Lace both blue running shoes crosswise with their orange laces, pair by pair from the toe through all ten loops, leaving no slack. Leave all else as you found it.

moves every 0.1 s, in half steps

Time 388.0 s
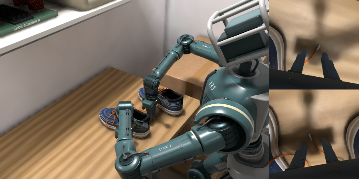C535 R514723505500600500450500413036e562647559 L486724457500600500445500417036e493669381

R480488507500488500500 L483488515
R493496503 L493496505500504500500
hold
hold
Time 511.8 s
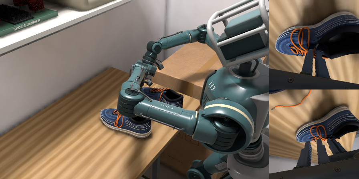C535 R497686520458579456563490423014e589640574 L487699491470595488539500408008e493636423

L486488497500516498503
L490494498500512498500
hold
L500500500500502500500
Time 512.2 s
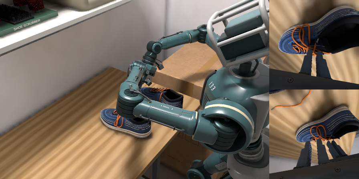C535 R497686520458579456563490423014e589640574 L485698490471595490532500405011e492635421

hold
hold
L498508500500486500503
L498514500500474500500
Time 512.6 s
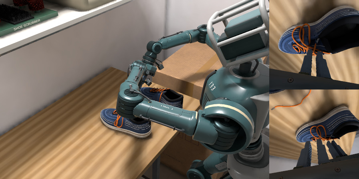C535 R497686520458579456563490423014e589640574 L485698490471595489535500406012e492636422

L498518500500480500496
L500514500500492500500
L500510500
L500504500500500500493
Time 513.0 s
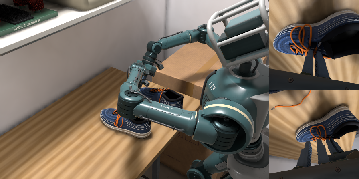C535 R497686520458579456563490423014e589640574 L485701490472595487543500410007e493638423

hold
L500498500500500502500
L498496500493502517500
L496496497484502532500
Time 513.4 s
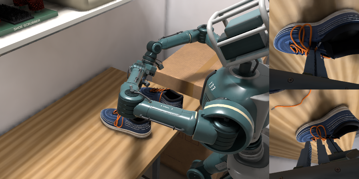C535 R497686520458579456563490423014e589640574 L485701490468593485543500410002e493637424

L498500498483502536500e519480538
L500504500489502526500
L502504500497500508500
L506504501505498487500
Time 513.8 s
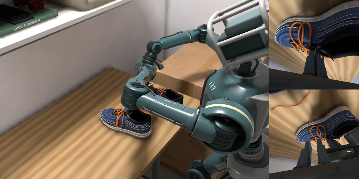C535 R497686520458579456563490423014e589640574 L485701490452585478542500409002e496635431

L506502501513498474500
L506502501516500468500
L510500502517500464500
L512500502517500464500
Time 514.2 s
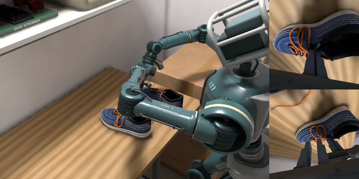C535 R497686520458579456563490423014e589640574 L486702490472595487543500410002e493637423

L508500501510500477500
hold
hold
L500500500500500500500
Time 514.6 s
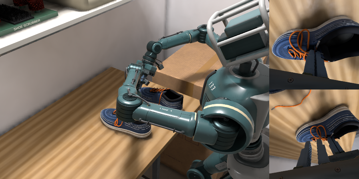C535 R497686520458579456563490423014e589640574 L487701491481598491543500410002e491639420

L500500500
hold
L500498500
hold
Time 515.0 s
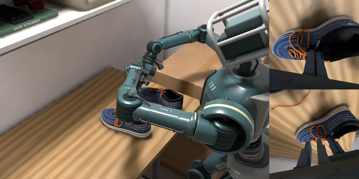C535 R497686520458579456563490423014e589640574 L487701491481598491543500410002e491639420

L500498500
L500498500500500500510
L500498500500500500507
L500498500
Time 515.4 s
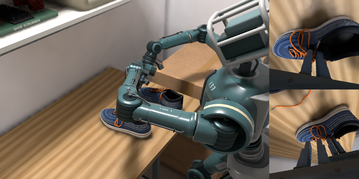C535 R497686520458579456563490423014e589640574 L487701491481598491543500410008e491639420

L500490500500502502500
L498482500499504504500
L494480501496514511500
L490484500493520517503
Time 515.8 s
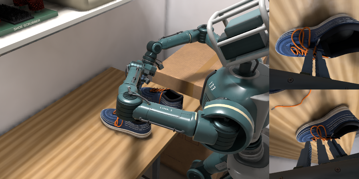C535 R497686520458579456563490423014e589640574 L487698490477597491538501408008e492637420

L492492501494516513500
hold
hold
hold
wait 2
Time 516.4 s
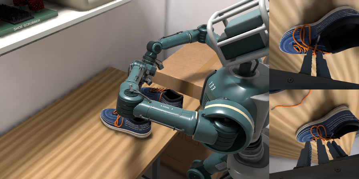C535 R497686520458579456563490423014e589640574 L486697491471595490532500405011e492636421

L496510497499500508503
L493518495495498513500
L494520497496498509496
L498516500e502498502
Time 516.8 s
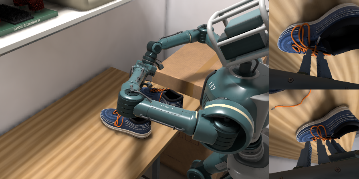C535 R497686520458579456563490423014e589640574 L485700490465593488533500405013e493636423

hold
L500502500
hold
L500500500500500500493
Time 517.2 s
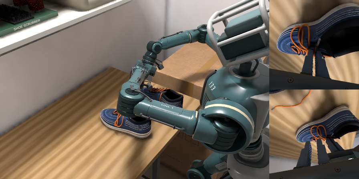C535 R497686520458579456563490423014e589640574 L485701490465593488533500405007e493636423

hold
hold
hold
L500498500500498500500
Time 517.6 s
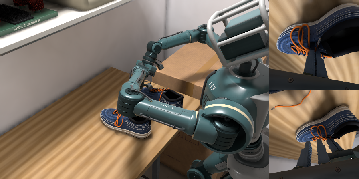C535 R497686520458579456563490423014e589640574 L485701490465593488533500405002e493636423

L502496498500492500500
L508494501500488498500
L515498505503490492500
L515500505504494491500
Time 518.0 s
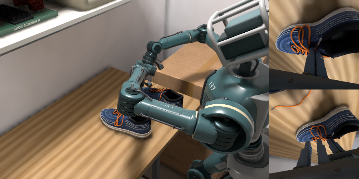C535 R497686520458579456563490423014e589640574 L486700490468594487539500408002e493636424

L508500501
L502500500500498498510
L502502500500500500507
L502500500500500500500
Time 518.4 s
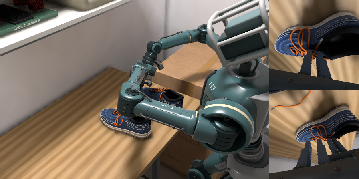C535 R497686520458579456563490423014e589640574 L487700491470595487540500408009e493636424

hold
L500496500
L498488500
L494484499500506498500
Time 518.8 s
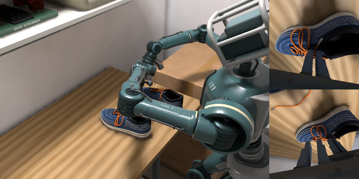C535 R497686520458579456563490423014e589640574 L488699491471595487540500408008e493636424

L488488498500514498500
L488494498500516498503
hold
hold
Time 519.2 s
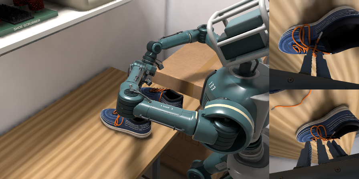C535 R497686520458579456563490423014e589640574 L486698490471595490532500405011e492635421

L500500500
hold
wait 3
L496490497504520499540
L495482495506540499540
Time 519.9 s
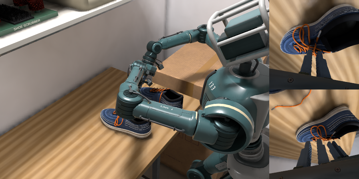C535 R497686520458579456563490423014e589640574 L485696490471595495523502403011e492635420

L494486491506558501540
L494496489506570501540e487496437
L494502489508576499540
L494502489508576499540
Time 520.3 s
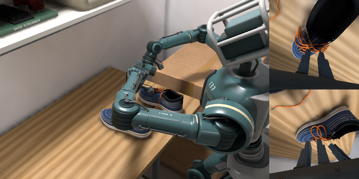C535 R497686520458579456563490423014e589640574 L484695488473595515472507404023e489635406

L496502487508576499540
R500502498500498498540 L498500487508576499534
R499506482501496492540 L499500486507576497500e500518437
R497512461505494485540e457484482 L501502484507576495500e502518447
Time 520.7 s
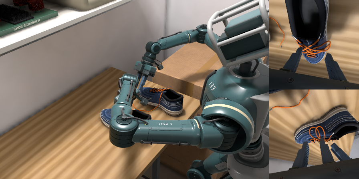C535 R497687517462581455564488424030e587640573 L484695485488594533425513435059e488639392

R495516448508492479536e440480473 L501502484505578495500e503520462
R496520442508490477500e435486468 L501502482503578494500e504522476
R496520442506490477500e436492464 L501500482503578492500e503524484
R496518444506490479500e438492460 L502500478503576492500e499524494
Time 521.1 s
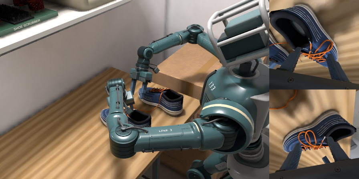C535 R496691505480588458567481428062e573637567 L484695481513592537403519486062e488644386

R497518453505492483500 L502502478505574493500e497520504
R496516465505494487500 L504504480505568493500
R498516479 L504510491503548496500
R498516491 L504516499500524500500
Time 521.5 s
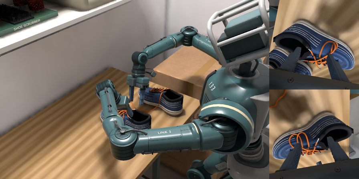C535 R495695498488591459568477430062e565637560 L484697478531590530406523527062e488648388

R498508498500500500500 L504512503500510500500
hold
R500500500 L500500500
hold
R500500500500502500460
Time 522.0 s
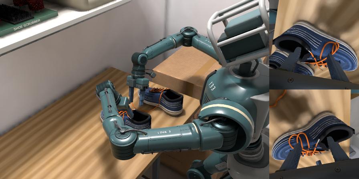C535 R495695498488591460568477430062e564637560 L485698478531590529407523529062e488649389

R503502496498510498460
R505506495495518493460
R505508493494522491465
R505506493496522491500
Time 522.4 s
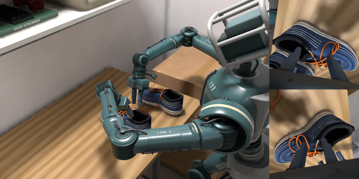C535 R496696497488590458558473424030e565638561 L485698478531590529407523529062e488649389

R505506493495522493500
R505506493495522493500
R505508493494522491500
R503506492494522491500
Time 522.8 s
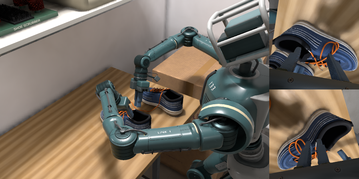C535 R497698495486589457543466416013e565638561 L485698478531590529407523529062e488649389

R503508492495518493500
R503508494497514495500e502492500
R501510494498508498500e498494498
R499510494
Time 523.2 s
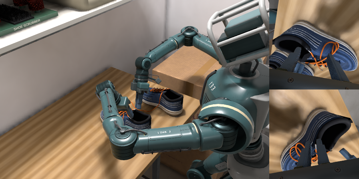C535 R497700494485589456533462413013e565637561 L485698478531590529407523529062e488649389

R499508496
hold
hold
R500500500500500500497
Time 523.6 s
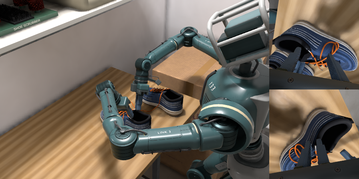C535 R497701493485589456533462413013e565638561 L485698478531590529407523529062e488649389

R500502498
hold
R498504498
R498504498
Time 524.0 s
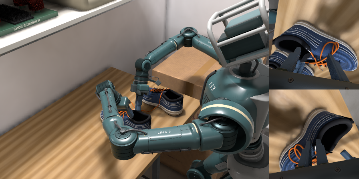C535 R497701493485589456533462413010e565638561 L485698478531590529407523529062e488649389

R498504498
R500504498500500500490
hold
hold
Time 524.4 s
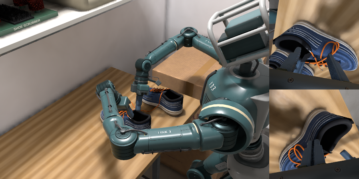C535 R497701493485588456533462413003e565638560 L485698478531590529407523529062e488649389

hold
hold
hold
R509504504
R519502510
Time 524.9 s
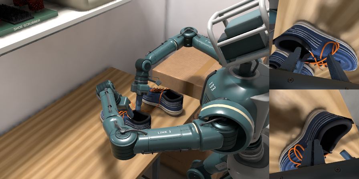C535 R498701493485588456533462413003e565638561 L485698478531590529407523529062e488649389

R524498515
R527494519
R527492519
R523492517
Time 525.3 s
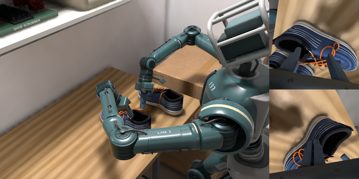C535 R503700497485589456533462413003e571638565 L485698478531590530407523529062e488649389

R514494511
hold
hold
L500500500498498500460
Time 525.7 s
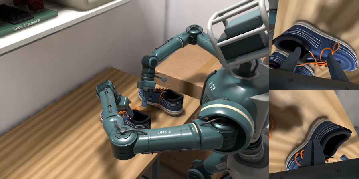C535 R505700498485589456533462413003e573637566 L485698478531590529407523529062e488649389

L502500498492486499460
L506498499486474497460
L508498499484468499465
L507498497484468499500
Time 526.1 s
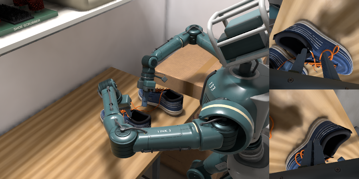C535 R505700498485589456533462413003e572637566 L486697478528592526404525512030e488647390

L507498497484468497500
L507498497482468497500e500478510
Re500498500 L509498498482468497500
L508496499484468497500
